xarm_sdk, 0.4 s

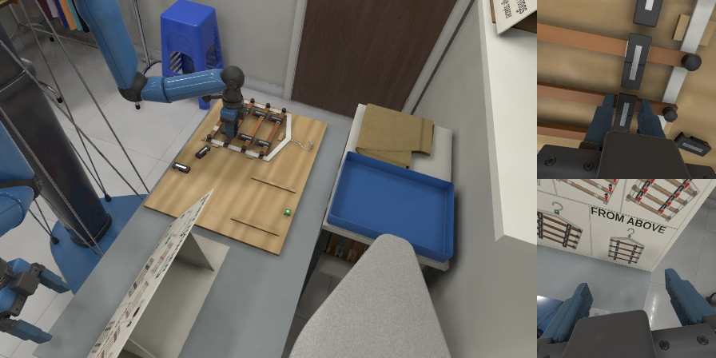R 346 -428 177, 48 4 -88, 38 -91 18, 94. L 416 322 42, 0 0 -100, -1 -100 0, 32. Base. Camera 770 -510 920, -14 60 -78, 94 33 8
right.set_servo_cartesian([345.7, -427.5, 176.6, 168.7, -26.8, 28.2])
right.set_gripper_position(850)
left.set_servo_cartesian([415.9, 321.8, 41.8, 179.8, 0.1, -0.4])
left.set_gripper_position(291)
base.move(0.0, 0.0, 0.0)

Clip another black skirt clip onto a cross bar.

right.set_servo_cartesian([345.3, -427.7, 176.3, 168.7, -26.8, 28.2])
left.set_servo_cartesian([406.0, 303.5, 67.4, 179.9, 0.0, 12.7])
base.move(0.0, -0.1, 0.0)
